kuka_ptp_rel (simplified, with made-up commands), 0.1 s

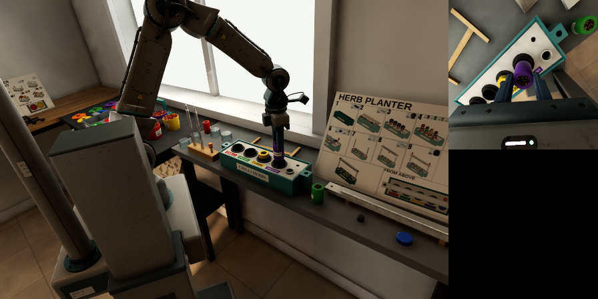R joints 58 28 -28 112 19 45 1, 135 -458 152, 1 0 -100, -99 14 -1, 35. Torso joints 569. Base. Camera -617 -125 624, 85 -17 -50, -27 -95 -14

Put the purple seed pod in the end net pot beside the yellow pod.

PTP_REL {A1 0.06, A2 0.19, A3 0.11, A4 0.10, A5 0.14, A6 -0.28, A7 -0.09}
GRIP(26.0)
